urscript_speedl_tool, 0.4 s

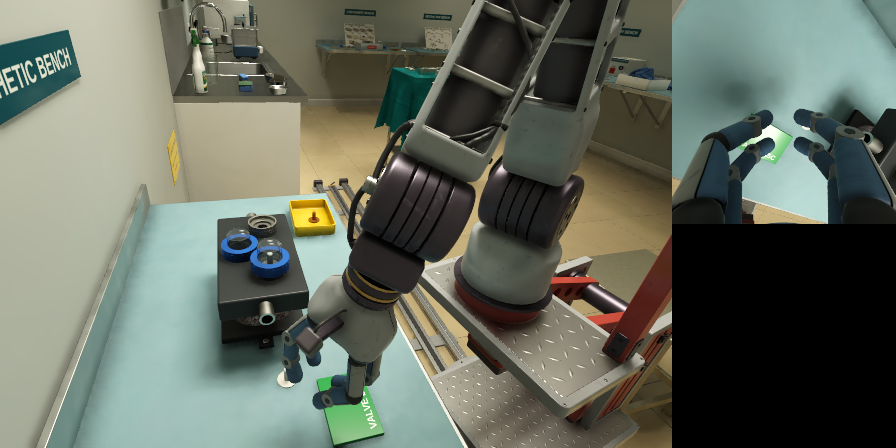R 1 387 294, -31 95 3, -75 -26 61, 22, tips 18 -19 146, 18 19 147, -18 19 147, -18 -19 147. Base. Camera 490, 3 51 86, 100 -6 0

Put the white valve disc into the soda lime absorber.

speedl(in_tool([0.006, -0.008, 0.015, -0.03, -0.05, -0.69]), a=5)
rq_move(209)
set_thumb([0.000, 0.000, 0.000])
set_index([0.000, 0.000, 0.000])
set_middle([0.000, 0.000, 0.000])
set_ring([0.000, 0.000, 0.000])
set_base([0.000, 0.000, 0.000])
